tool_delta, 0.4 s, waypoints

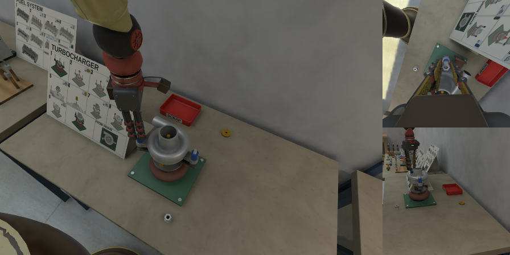R -114 457 352, 1 100 0, -5 0 100, 28. Base. Camera 672, 7 78 63, 100 -9 0

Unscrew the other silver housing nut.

R500500500501501600500 B500500500
